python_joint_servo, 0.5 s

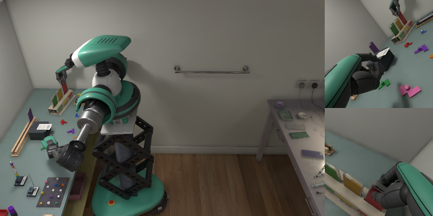R joints -1 63 13 98 81 -61 3, 483 -424 147, -1 32 -95, 100 3 0, 0, tips 16 39 124, 22 51 126, 5 49 124, -13 47 122, -27 49 109. L joints 61 83 -100 125 48 9 7, 369 144 74, 29 -41 -87, -50 71 -50, 0, tips 33 -78 94, 29 -110 121, 5 -40 64, -10 -37 58, -22 -37 54. Torso joints 255. Base. Camera -348 1343 1322, 4 -79 -61, -100 -5 0
right.servo_j([-0.016, 1.092, 0.235, 1.715, 1.407, -1.069, 0.048])
right.gripper.move(0.000)
right.move_thumb(0.016, 0.039, 0.124)
right.move_index(0.022, 0.051, 0.126)
right.move_middle(0.005, 0.049, 0.124)
right.move_ring(-0.013, 0.047, 0.122)
right.move_little(-0.027, 0.049, 0.109)
left.servo_j([1.067, 1.441, -1.752, 2.189, 0.843, 0.162, 0.123])
left.gripper.move(0.000)
left.move_thumb(0.033, -0.078, 0.094)
left.move_index(0.029, -0.110, 0.121)
left.move_middle(0.005, -0.040, 0.064)
left.move_ring(-0.010, -0.037, 0.058)
left.move_little(-0.022, -0.037, 0.054)
torso.move(0.255)
base.move(0.000, 0.000, 0.000)

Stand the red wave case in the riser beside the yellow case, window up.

right.servo_j([-0.026, 1.054, 0.203, 1.687, 1.385, -1.026, 0.010])
right.move_thumb(0.016, 0.055, 0.118)
right.move_index(0.020, 0.041, 0.122)
right.move_middle(0.004, 0.048, 0.123)
right.move_little(-0.027, 0.048, 0.108)
left.move_thumb(0.033, -0.078, 0.095)
left.move_index(0.029, -0.109, 0.122)
left.move_little(-0.022, -0.037, 0.055)
